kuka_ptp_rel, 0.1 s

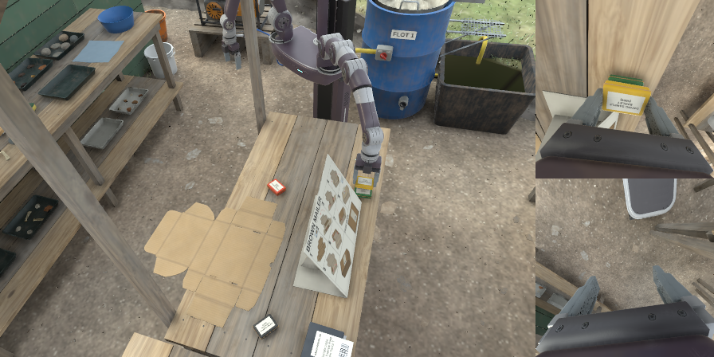R joints 17 9 18 128 1 22 -18, 331 -267 165, 4 0 -100, 0 100 0, 94. L joints 63 69 4 50 6 48 -29, 347 706 67, 14 10 -99, -61 79 0, 71. Torso joints 776. Base. Camera 1187 1310 1288, -34 -55 -76, -79 61 -8

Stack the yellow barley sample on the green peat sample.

L: PTP_REL {A1 0.00, A2 0.45, A3 -0.12, A4 -0.41, A5 -0.01, A6 0.08, A7 0.01}
L: GRIP(63.0)
